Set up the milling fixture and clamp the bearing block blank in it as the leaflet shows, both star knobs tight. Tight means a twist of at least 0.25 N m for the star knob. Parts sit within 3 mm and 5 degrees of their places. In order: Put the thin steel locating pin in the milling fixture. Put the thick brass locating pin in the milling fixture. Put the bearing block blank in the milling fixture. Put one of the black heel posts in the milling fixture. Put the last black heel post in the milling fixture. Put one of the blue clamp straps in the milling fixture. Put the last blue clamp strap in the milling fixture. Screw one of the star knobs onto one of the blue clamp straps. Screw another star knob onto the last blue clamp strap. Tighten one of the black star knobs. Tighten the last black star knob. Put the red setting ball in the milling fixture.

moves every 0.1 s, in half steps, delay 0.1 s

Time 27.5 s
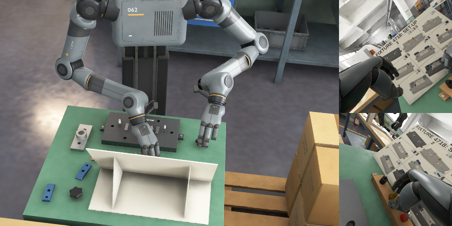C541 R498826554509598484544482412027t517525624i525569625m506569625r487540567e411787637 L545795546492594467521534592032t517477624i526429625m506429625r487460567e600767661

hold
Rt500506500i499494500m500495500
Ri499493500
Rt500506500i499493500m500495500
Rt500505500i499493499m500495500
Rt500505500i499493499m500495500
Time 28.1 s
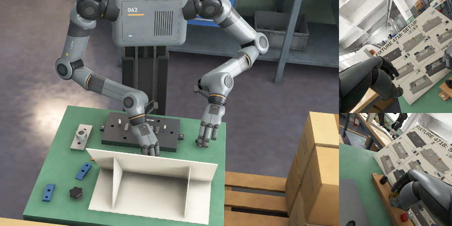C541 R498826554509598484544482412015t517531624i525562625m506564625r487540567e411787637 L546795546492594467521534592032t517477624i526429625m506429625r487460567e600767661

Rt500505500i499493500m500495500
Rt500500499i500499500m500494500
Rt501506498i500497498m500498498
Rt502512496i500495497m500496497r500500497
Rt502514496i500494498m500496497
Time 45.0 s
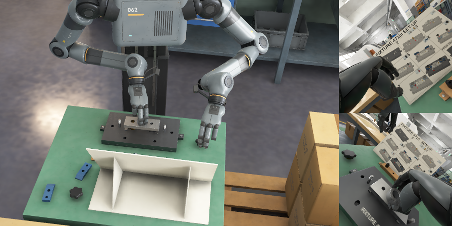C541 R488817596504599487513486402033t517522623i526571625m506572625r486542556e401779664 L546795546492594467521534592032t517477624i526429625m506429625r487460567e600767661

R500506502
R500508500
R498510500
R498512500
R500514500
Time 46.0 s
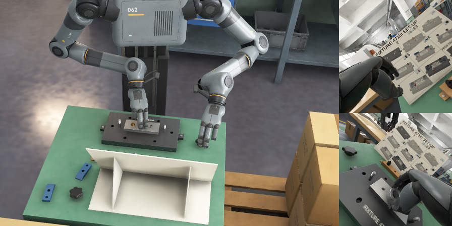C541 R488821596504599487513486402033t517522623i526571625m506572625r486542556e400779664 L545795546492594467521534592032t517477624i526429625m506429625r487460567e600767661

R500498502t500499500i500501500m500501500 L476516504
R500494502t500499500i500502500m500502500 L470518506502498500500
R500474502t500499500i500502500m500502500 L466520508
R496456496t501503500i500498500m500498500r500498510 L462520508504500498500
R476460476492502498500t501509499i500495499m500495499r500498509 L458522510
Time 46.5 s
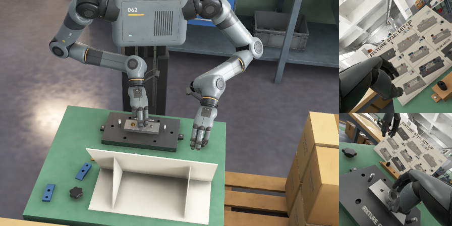C541 R488817596504599486513486402038t516519624i526574625m506574625r486542556e401779665 L538800547493595468521532592032t517477624i526429625m506429625r487460567e596772660

R455474451486504498500t501515497i499492498m500492498r500499505e460480484 L458522508504500498500
R441488437482506498500t501517496i499491498m500492497r500500497e450474479 L456522507506500498500
R437496433480506498500t500495501i500502501m500502501r500500502 L456522507
R437502433480508498500 L458524510504500500500
R439506433484510500500 L460522510504500500500e478516490
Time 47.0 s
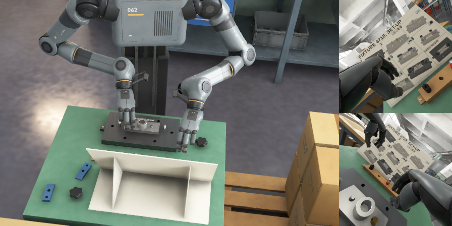C541 R474812581505596473509472404021t517530622i525568624m506568624r487540564e392774662 L527806549494596472521528594032t517477624i526429625m506429625r487460567e588778658

R439508431492514500500 L460524508504500500500
R439512429502516500500 L462528508504500500500
R439518429510514502500e488498464 L464532508504500498500
R445526433514510502500e489498456 L468532506504500498500
R461534454514508500500e498502468 L476532504506500500500
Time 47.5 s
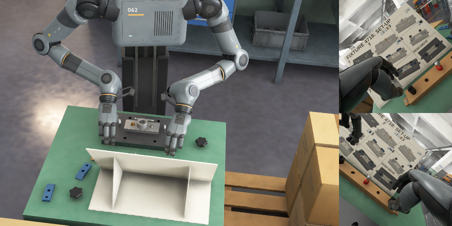C541 R458816563501596472498472404032t517523624i526571625m506571625r487540566e386771656 L516814552495597476521524595032t517477624i526429625m506429625r487460567e582782656

R478542476510506500500e506508484 L484530504
R494544492506504500500e510510494 L492524504504500500500
R500538500e510508498 L496518502504500498500
R500524502 L498510500
hold
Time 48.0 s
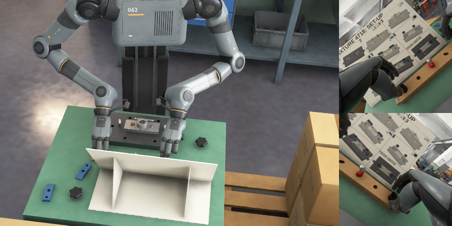C541 R454827558501598479494479402032t517523624i526571625m506571625r487540566e387772651 L513820552496598480521520596032t517477624i526429625m506429625r487460567e578784654

hold
hold
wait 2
L502506498
L502512500
L502518500
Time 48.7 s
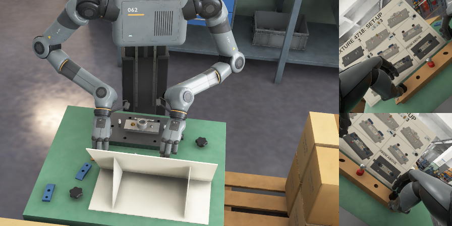C541 R454827558501598479494479402032t517523624i526571625m506571625r487540566e387773651 L513821552496598480521520596032t517477624i526429625m506429625r487460567e578784654

L502522500500502500500
L502522500
L500520500
L500518502
L500514502
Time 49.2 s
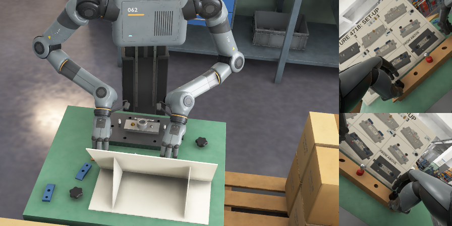C541 R454827558501598479494479402032t517523624i526571625m506571625r487540566e387773651 L514826552496598480522520595032t517477624i526429625m506429625r487460567e577784655

hold
hold
hold
Rt500506500i499494500m500494500 Lt500494500i499506500m500505500
hold
Ri499494500m500494500 Lt500494500i499506500m500505500
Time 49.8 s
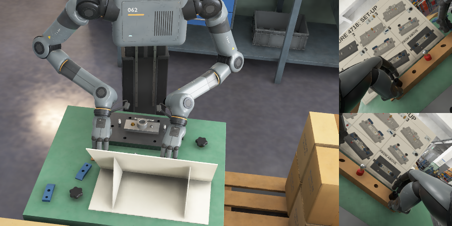C541 R454827558501598479494479402030t517524624i526570625m506570625r487540566e387773651 L514828552496598480522520595030t517476624i526430625m506430625r487460567e577784656

Rt500504500i499494500m500494500 Lt500495500i499506500m500505500
Rt500504500i499494500m500494500 Lt500495500i499506500m500505500
Rt500504500i499493500m500494500 Lt499500500i500502500m500505500
Rt500503499i500497499m500498499 Lm500505500
Rt501508498i500496498m500497498r500500499 Lt500494498i500505498m500502499
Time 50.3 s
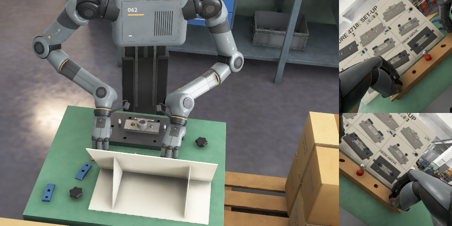C541 R454827558501598479494479402016t517529624i525562626m506562626r487540566e387773651 L514828552496598480522520595017t517470624i525437626m506437625r487460567e577784656

Rt501513496i500494497m500495497r500500497 Lt501488497i499507498m500502498r500500497
Rt501514496i499493498 Lt502487497m500502498
Rt501514496i499492498m500494498r500500497 Lr500500497
Rr500500497 Lt502489497r500500497
Li499507498m500504498r500500497
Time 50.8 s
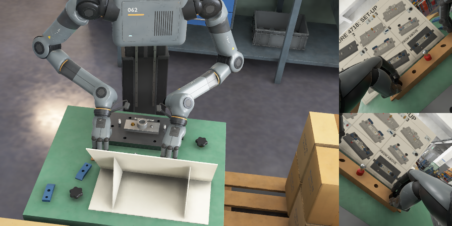C541 R454827558501598479494479402014t517531623i525561625m506561625r487540563e387773651 L514828552496598480522520595015t517469624i525438625m506438624r487460564e577784656

Rr500500497 Lr500500497
hold
R500486500r500501497 L500486500m500503499r500500497
R500462500 L500464500
R502452516 L502452514500498500500
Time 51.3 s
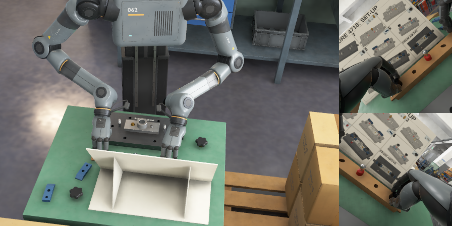C541 R454826558501598479494479402014t517530623i525561625m506561625r487541559e387773651 L514827552496598480522520595015t517469624i525438625m506438624r487460560e577784656

R504456542m500494497r500501498 L503456544500494500500r500499499
R505470570e486478542 L507470570500492500500t502489497i499508498m500504499e511492558
R509482586e487474552 L509482586500490500500t502487496i499509497m500505498r500499499e511486574
R509494592e491474558 L509494592500490500500t502486496r500499499
R509500592e493470558 L509500592500490500500r500499499
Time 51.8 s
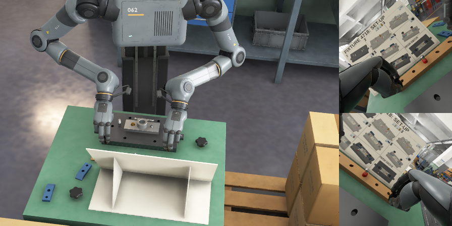C541 R455817571501598479494479402014t517530624i525561625m506561624r487542556e384768660 L515818565497598480517520596014t517469624i525438625m506439624r487459557e580782667

R509506590502500500500 L509506590502490500500r500499499
R509510588 L507510590502490500500
R507514578 L507516578500490500500
R505518558502500500500 L505520558500490500500
R504518534 L504518534
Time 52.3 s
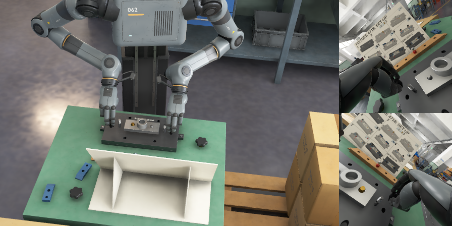C541 R457818595500598479494479402014t517530624i525561625m506561624r486542556e383760674 L518820589498598480508520598014t517469624i525438625m506439624r486457556e579775690

R502510512 L500510512
hold
L500500500
hold
R500502500 L502500502502498500500
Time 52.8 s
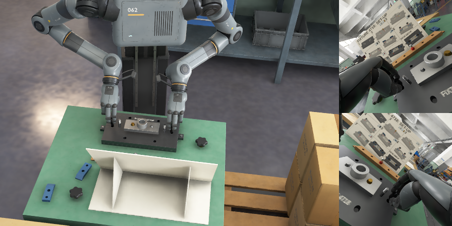C541 R458821599500598480494480402014t517530624i525561625m506561624r486542556e383758677 L518822593499598480505520598014t517469624i525438625m506439624r486457556e578772695

R500506500502500498500 L502504500
R498508498 L502506498502500502500
R498506498502500498500 L502506498
R500504500 L500504500502500500500
R500504500e496502492 L500504500
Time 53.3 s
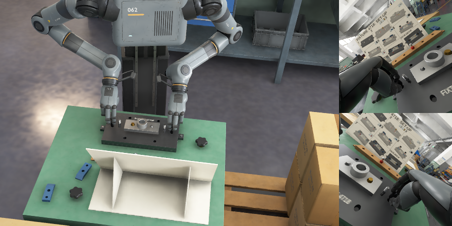C541 R458822599502598481493481402014t517530624i525561625m506561624r486542556e383758676 L518823593498598481505519598014t517469624i525438625m506439624r486457556e578772695

R500504500t503514496m500494498r500501500 L500506500
R500506500 L500506500
R500506500 L500506500
R500508500 L500508500
R500510500 L500510500
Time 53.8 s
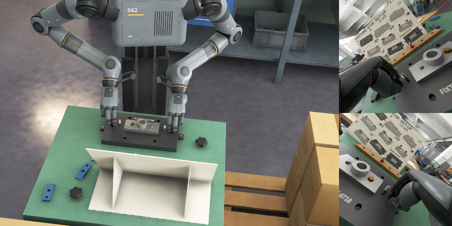C541 R458824599502598482493482402014t517530624i525561625m506561625r486543556e383759675 L518825593499598482505518598014t517469624i525438625m506439624r486457556e578773695

R500512500 L500510500
R500508500 L500508500
R500504500
hold
hold
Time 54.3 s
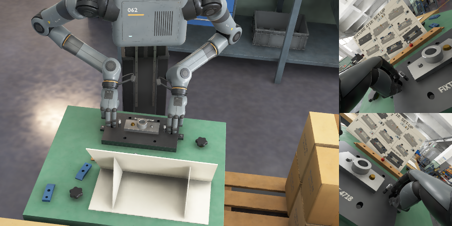C541 R458826599502598481493482402014t517530624i525561625m506561625r486543556e383759675 L518827593498598482505518598014t517469624i525438625m506439624r486457556e577773695

Rt501507498i500496499m500497499 Lt501493498i500504499m500502499
Rt500499500i500499500m500499500 Lt500501500i500501500m500501500
Ri500501500m500501500 Li500499500m500499500
Rt500499500i500502500m500502500 Lt500501500i500498500m500498500
Rt500498500i500502500m500503500 Lt500502500i500498500m500497500
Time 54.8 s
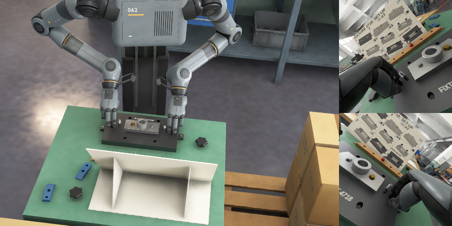C541 R458826599502598481493482402016t517529624i525562625m506561625r486543556e383759675 L518827593498598482505518598017t517471624i525437625m506438624r486457556e577773695

Rt500497500i500503500m500503500 Lt500503500i500497500m500497500
Rt500492500i501509500m500508500r500498504 Lt500507500i501493500m500492500r500501504
Rt500492500r500497506 Lm500494500r500501505
Rt500492500i501505500r500498507 Lr500500506
Rt499494500r500499506 Lr500501506
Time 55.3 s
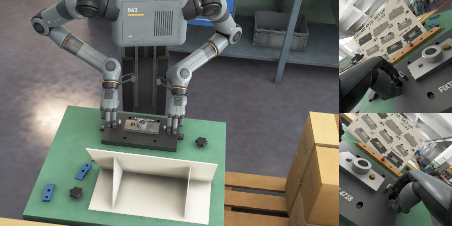C541 R458826599502598481493482402030t517523624i526570625m506569625r487541560e383759675 L518827593498598482505518598030t517476624i526430625m506430624r487458559e577773695

Ri500500499r500500504 Lm500499500
Rr500500503 Lr500501504
hold
Rt499498500
R500488500 L500488500
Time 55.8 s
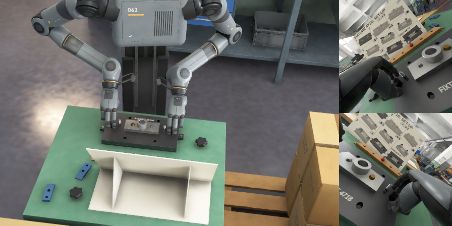C541 R458826599502598482493482402035t517520623i526571624m506571625r487540566e383759675 L518827594498598482505518598032t517477624i526429625m506429624r487459567e577773695

R500464500 L500468500e510496496
R494454490502492500500t500494500i501507500m500507499 L506450488498502500500t500505500i500495499m500495500
R484464470504480500500t500490500i501512500m500513499 L516442470496504500500t500510500i501490499m500490500
R475478454506472500500t501486500i502516500m500517500 L533446450496504500500t500512500i501488500m500488500
R469488446508468500500t500491500 L551460435494506500500
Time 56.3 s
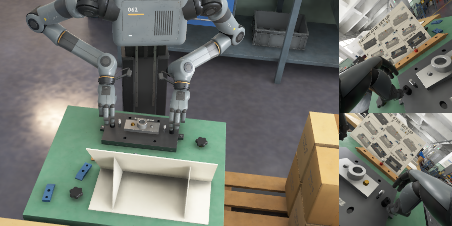C541 R456818595504599484503484401052t516512623i527580625m506580624r487540567e379755673 L521816590498598480506520598046t517484624i526422624m506422625r487459567e581773692

R465494446508468500500t500495500e445432423 L569472439492506500500
R463494448508468500500 L583478457492506500500
R463496452510468502500 L592480483492506500500
R463498452512470504500 L596484509492506500500
R461498450512470506500 L594486529492504502500
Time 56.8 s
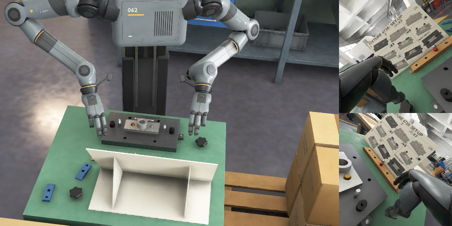C541 R446817582506600494533493406068t517504623i527589624m506589625r487540567e365737653 L541809578496596474512526596058t516491624i527416625m506416624r487459567e594764688

R461500448514470506500 L590486541492506502500
R461502448514470506500 L578486543492506500500
R463502448512470506500 L562490537492506498500
R465504446508470506500 L542494524494504498500
R469506444506470506500 L518498512
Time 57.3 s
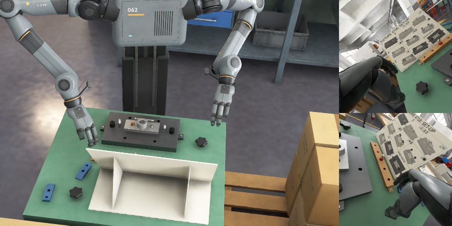C541 R436817568500600506558505419068t517504623i527589624m506589625r487540567e364719634 L562805588494594467518533593058t516491624i527416625m506416624r487459567e598742704

R475508442504470504500 L504500502
R481508442500470500500
R489512442496470498500
R497516442494470496500
R505520446494470494500
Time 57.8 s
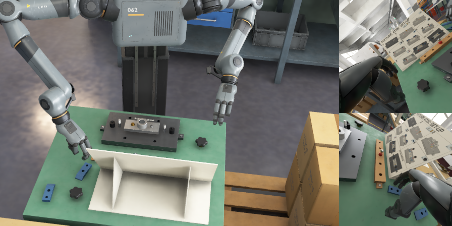C541 R431820553497600505578506438068t517504623i527589624m506589625r487540567e366718621 L563805588494594467518534592058t516491624i527416625m506416624r487459567e597740706

R511522452494472494500
R512524464494472496500
R508524478496470496500
R504518490498476498500
hold
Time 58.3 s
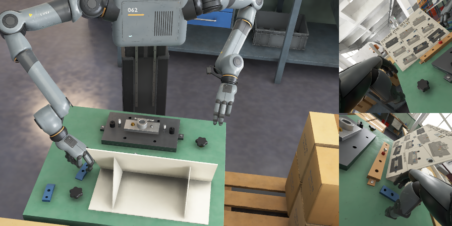C541 R433826542501600500592499461068t517504623i527589624m506589625r487540567e370725611 L563805588495594467518534593058t516491624i527416625m506416624r487459567e597740706

hold
R500500502500500500500
hold
R500500500
R500502500
R500510500
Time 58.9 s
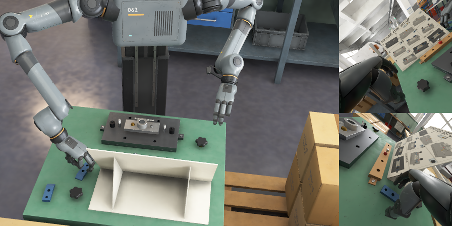C541 R433827543501600500593499463068t517504623i527589624m506589625r487540567e371727610 L563805588494594467518534593058t516491624i527416625m506416624r487459567e597740706

R498518500498500500500
R498522500
R500524500
R500524500
R500516500
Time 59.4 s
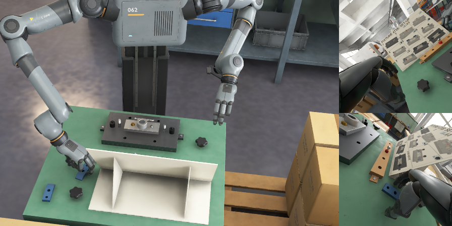C541 R433831542501600499593499463068t517504623i527589624m506589625r487540567e372730609 L563805588495594467518534593058t516491624i527416625m506416624r487459567e597740706

hold
R500502502
Rt500505500i500496500m500497500
Rt500507500i499494500m500495500
Ri499494500
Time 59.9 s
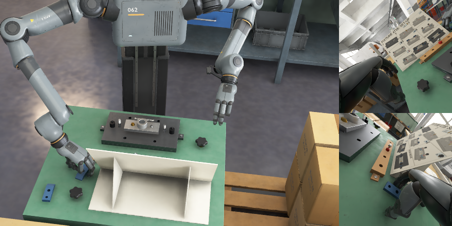C541 R433833542501600499593498463066t517505623i527588624m506589624r487540567e372731609 L563805588494594467518534593058t516491624i527416625m506416624r487459567e597740706

Rt500505500i499495500m500495500
Rt500505500i499495500m500495500
Ri500499500m500495500
Rt500504500i500501500m500495500
Rt500504500m500495500
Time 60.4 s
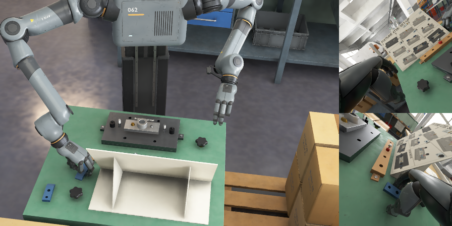C541 R433833543501600499593499463052t516512623i527581625m506582624r487540567e372731609 L563805588494594467518534593058t516491624i527416625m506416624r487459567e597740706

Rt500504500m500501500
Rt500504500m500502500
Rt500504500
Rt500504500
Rt500504500
Rt500504500
hold
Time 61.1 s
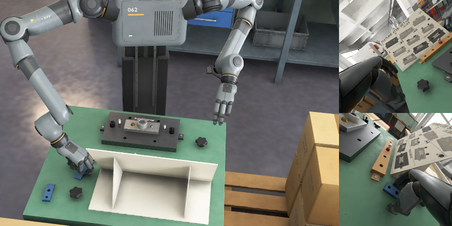C541 R433833543501600499593499463048t516517624i527582624m506581624r487540567e372731609 L563805588494594467518534593058t516491624i527416625m506416624r487459567e597740706

Rt501504500
Rt501499500
Rt501505499i500497500m500497500r500500499
Rt501511498i500494500m500494499r500500497
Rt501516498i499492500m500492499
Rt501513498i499492500m500493499r500500497
R498502500t501510498i499492499m500493499r500500497
Rt500507499i499492499m500493499r500500497
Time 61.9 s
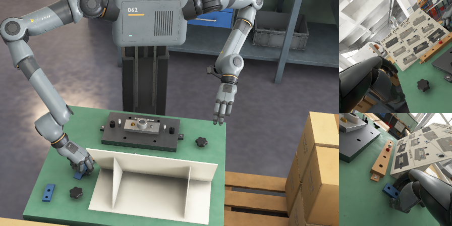C541 R434833542501600499593498463027t518531622i526576625m506574624r487540564e372731609 L563805588494594467518534593058t516491624i527416625m506416624r487459567e597740706

Rt500507499r500500497
Rt500508498i499493499m500494499r500500497
R498500500t501509498i499493499m500493499
R498484502500492500500r500501498
R496468504500482500500t501510497i499493499r500501498
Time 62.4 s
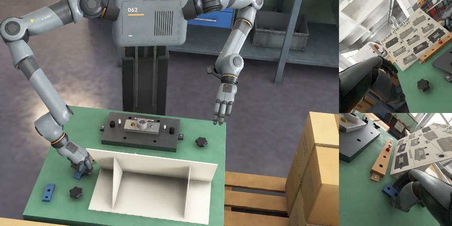C541 R433833543501600499593499463023t517532622i526573624m506572624r487540559e372731609 L563805588494594467518534593058t516491624i527416625m506416624r487459567e597740706

R492456514500472500500t501512497m500493498
R488454526500466500500
R484458538500462500500i500493499r500501499e490466512
R481464544502462500500
R481468548502462500500
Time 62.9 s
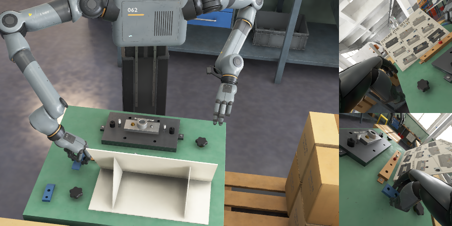C541 R430824548501600499599499488023t517531623i526572625m506571624r487542557e370725612 L563805588494594467518534593058t516491624i527416625m506416624r487459567e597740706

R485472552502462500500
R493476554502462500500
R499478556502462500500
R507480556502462500500
R515480554500462500500
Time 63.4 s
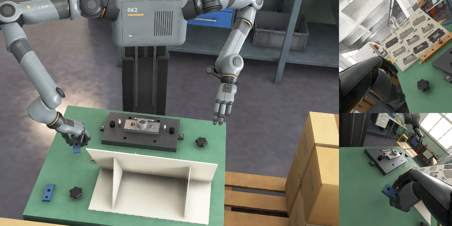C541 R427817562501600500597499523023t517531623i526571625m506571624r486542556e368719616 L563805588495594467518534593058t516491624i527416625m506416624r487459567e597740706

R525482550500462500500
R535486546502464500500
R542490540502464500500
R546492539500462500500
R550492535500462500500
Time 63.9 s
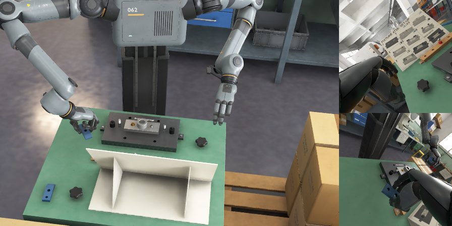C541 R435813575501600500583499555023t517531623i526571625m506571624r486542556e368718616 L563805588495594467518534593058t516491624i527416625m506416624r487459567e597740706

R552492533500462500500
R552496531502464500500e516526466
R552498531502464500500t502513496r500501500
R552498531500462500500
R552500533500462500500
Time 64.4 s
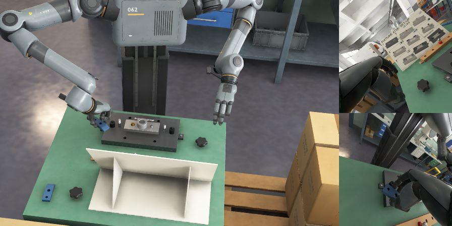C541 R448812584501600500559499581023t517531623i526571625m506571624r486542556e372725608 L563805588495594467518534593058t516491624i527416625m506416624r487459567e597740706

R550502535500464500500
R546504537500464500500
R540506536500464500500
R534510534500462500500
R524512526500462500500
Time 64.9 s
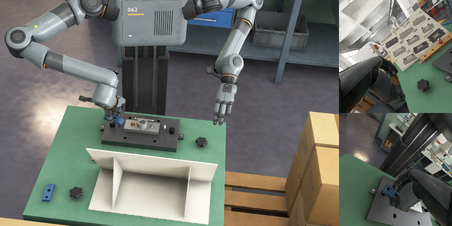C541 R460813593500600500528500596023t518531623i526571625m506571624r486543556e380736599 L563805588495594467518534593058t516491624i527416625m506416624r487459567e597740706

R512512518502466500500
R504508510502478500500
R500502502500492500500
hold
R500498500
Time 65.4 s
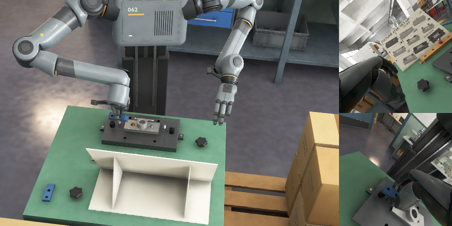C541 R464816597500600501504499600023t518531623i526571625m506571624r486543556e386741594 L563805588495594467518534593058t516491624i527416625m506416624r487459567e597740706

hold
R502500502498502500500
R502502504498502498500
R500504504498502498500
R500506502
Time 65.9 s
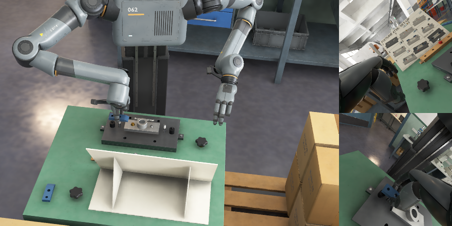C541 R464816598501600499505501600023t518531623i526571625m506571624r486543556e385741595 L563805588494594467518534593058t516491624i527416625m506416624r487459567e597740706

R500506500
R500506500
R500506500
R500506502
R500506502
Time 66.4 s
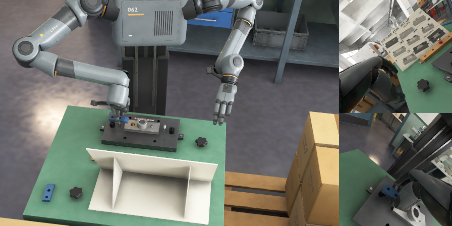C541 R464818598501600499506501600023t518531623i526571625m506570624r486543556e385742595 L563805588494594467518534593058t516491624i527416625m506416624r487459567e597740706

R500508502
R500512502
R500512500
R500512500t501514495i500494499
R500512502
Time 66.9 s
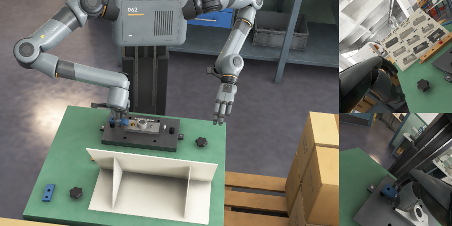C541 R464821598501600499506501600023t518531623i526571625m506570624r486543556e386743595 L563805588494594467518534593058t516491624i527416625m506416624r487459567e597740706

R500508502
hold
hold
Rt500507498i500497499m500497499 L504500500500484500500e482518514
Rt500501500i500501500m500499500 L506500500500470500500
Rt500499500m500501500 L508498500500466500500
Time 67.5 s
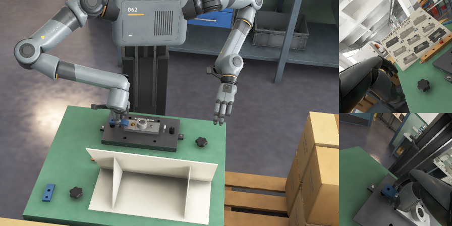C541 R464822598501600499506501600023t517531622i526571625m506570624r486543556e386744595 L563805588496594467514533593058t516491624i527416625m506416624r487459567e595742707

R500496500t500499500i500502500m500502500 L510498500500466500500
R500476498t500499500i500502500m500503500 L516500498500466500500
R496454494500504500500t500498500i500503500m500503500 L518500498500466500500
R480454470500518500500t500489500i501507500m500507500r500498504 L522500498500464500500
R461466444500530500500t500489501i500504500m500505500r500497506 L522500496500464498500
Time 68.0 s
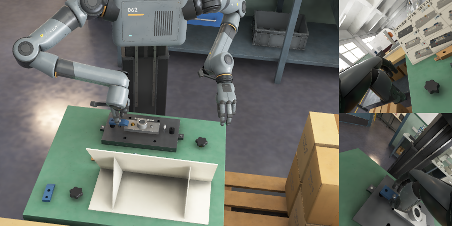C541 R464817597501600499507501600029t517528623i526574625m506574624r486543556e385742595 L567805588506594467483533593058t516491624i527416625m506416624r487459567e581754713

R451478429502536500500t500490501m500503500r500498507 L522500496500466498500
R447488423502538500500r500499506 L522500496500466500500
R447494423500540500500r500500504e478464516 L520500496500466500500e456538485
R449496423500538500500 L520500496500464500500e458540480
R449496423500538500500r500500501 L518500496500464498500
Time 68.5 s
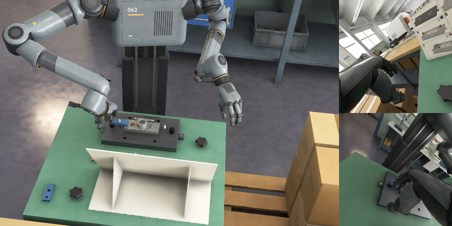C541 R452812580501600499538500592045t517516624i526578625m506578624r487540565e377731601 L573805588516594471454533582058t516491624i527416625m506416624r487459567e567765711

R449498423500538500500r500500501 L512502496500466498500
R447502423500538500500 L508500498500466500500
R447504423500538500500 L506500498502468500500
R449504423500538500500 L504500498502480500500
R449506425500536500500
